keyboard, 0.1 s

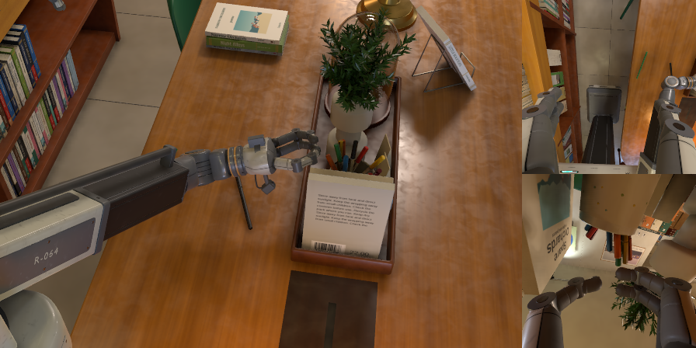R 118 922 881, 98 -22 2, 6 32 95, 17, tips 0 -18 130, 12 16 131, -12 16 130. L -416 655 979, 0 100 0, 99 0 -16, 126, tips 0 75 145, 12 -74 147, -12 -74 147. Camera 1101, 0 75 66, 100 -1 0

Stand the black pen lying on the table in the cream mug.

R> a10 f6 w4 k5 q2 j5 z5
